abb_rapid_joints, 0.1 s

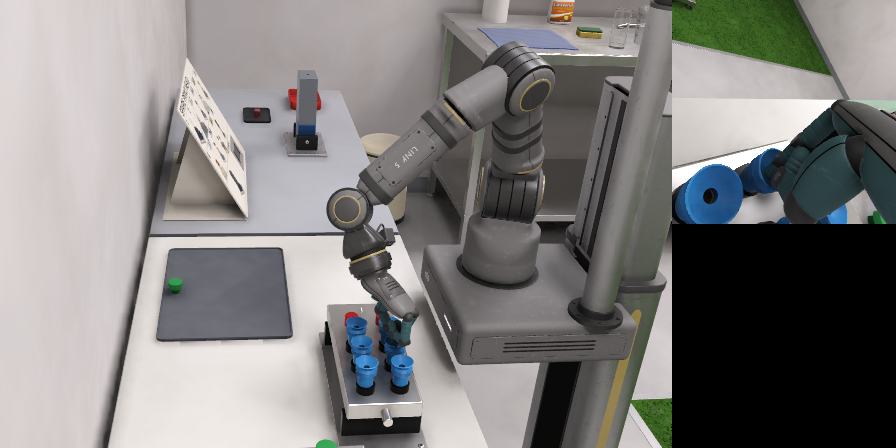R joints -71 24 -49 120 -120 -69 44, 297 239 121, 0 1 -100, -55 83 0, 0, tips 17 37 67, 15 36 103, 5 37 63. Torso joints 548. Base. Camera 546 1197 812, -14 -88 -45, -99 13 5
MoveAbsJ [-71.2,23.9,-48.9,120.0,-119.6,-69.3,43.9], vmax, fine, tool0;
g_MoveTo 0.0;
Set_thumb [17.3,37.0,67.4];
Set_index [15.2,36.0,103.1];
Set_middle [5.3,36.5,62.7];
Set_torso [547.9];
Set_base [0.0,0.0,0.0];

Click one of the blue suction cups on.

MoveAbsJ [-70.0,25.9,-48.0,120.1,-118.4,-69.0,42.0], vmax, fine, tool0;
Set_thumb [17.2,37.1,67.4];
Set_index [14.2,41.8,105.0];
Set_middle [5.3,36.6,62.6];
Set_torso [546.2];
Set_base [-0.2,0.0,0.0];
